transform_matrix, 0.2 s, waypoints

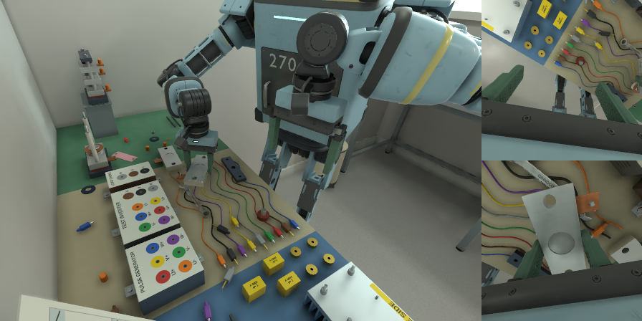R 374 -135 72, 0 1 -100, 53 -85 -1, 56. L 393 180 268, 0 0 -100, 0 -100 0, 110. Base. Camera 791 340 529, -66 -50 -56, -63 78 4
right matrix: 0.851 0.525 -0.001 0.374 0.525 -0.851 0.008 -0.135 0.003 -0.007 -1.000 0.072; gripper: 0.056
left matrix: 1.000 0.001 0.000 0.393 0.001 -1.000 0.000 0.180 0.000 0.000 -1.000 0.268; gripper: 0.110
base: 0.000 0.000 0.000

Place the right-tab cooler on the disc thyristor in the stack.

right matrix: 0.926 0.377 0.001 0.382 0.377 -0.926 0.008 -0.157 0.003 -0.007 -1.000 0.082; gripper: 0.046
